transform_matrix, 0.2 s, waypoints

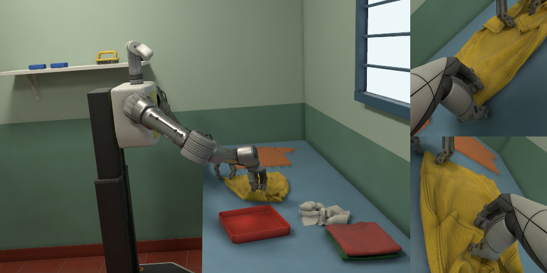R 570 -147 822, 2 3 -100, 48 88 3, 39, tips 14 23 134, 25 78 135, 6 79 135, -11 78 131. L 443 77 817, 5 0 -100, -99 11 -5, 35, tips 14 -25 134, 25 -75 135, 7 -76 135, -11 -75 131. Base. Camera 362 -1894 1482, 0 98 -22, 100 -1 -7
right matrix: -0.879 0.477 0.020 0.570 0.477 0.878 0.026 -0.147 -0.006 0.032 -0.999 0.822; gripper: 0.039; thumb: 0.014 0.023 0.134; index: 0.025 0.078 0.135; middle: 0.006 0.079 0.135; ring: -0.011 0.078 0.131
left matrix: -0.111 -0.992 0.052 0.443 -0.994 0.111 -0.005 0.077 -0.001 -0.052 -0.999 0.817; gripper: 0.035; thumb: 0.014 -0.025 0.134; index: 0.025 -0.075 0.135; middle: 0.007 -0.076 0.135; ring: -0.011 -0.075 0.131
base: 0.000 0.000 0.000

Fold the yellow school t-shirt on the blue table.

right matrix: -0.879 0.477 0.020 0.569 0.477 0.878 0.026 -0.149 -0.005 0.032 -0.999 0.822; gripper: 0.034; thumb: 0.014 0.027 0.133; index: 0.025 0.075 0.135; middle: 0.006 0.076 0.135; ring: -0.011 0.076 0.131
left matrix: -0.110 -0.992 0.054 0.446 -0.994 0.110 -0.004 0.077 -0.002 -0.054 -0.999 0.814; gripper: 0.019; thumb: 0.015 -0.037 0.132; index: 0.025 -0.070 0.134; middle: 0.007 -0.074 0.134; ring: -0.011 -0.071 0.131
base: 0.000 0.000 0.001
